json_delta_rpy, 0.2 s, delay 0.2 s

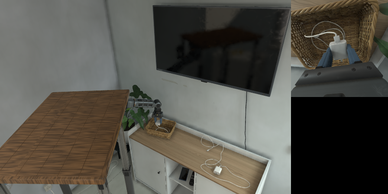R 820 -455 104, 0 0 -100, 32 95 0, 47. Camera -913 -553 1420, 86 10 -50, 7 -99 -8

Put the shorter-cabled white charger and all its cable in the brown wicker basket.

{"arm": {"position": {"x": 1.4, "y": -0.3, "z": -19.8}, "rotation": {"roll": 0.2, "pitch": 0.3, "yaw": -7.8}, "grip": 0.40}}
